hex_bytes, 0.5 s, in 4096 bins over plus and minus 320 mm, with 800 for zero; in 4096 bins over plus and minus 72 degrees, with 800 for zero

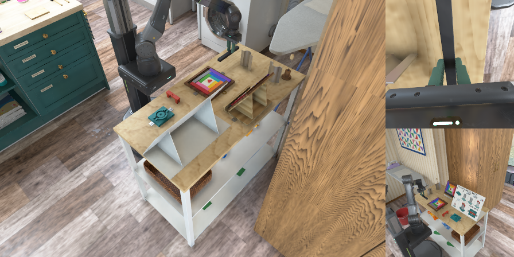R 195 1038 1451, 0 100 0, -71 0 71, 21. Base. Camera 1949, -3 78 63, 100 4 0

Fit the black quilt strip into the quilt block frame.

AF785D7EB8007F97F2DDF800800800
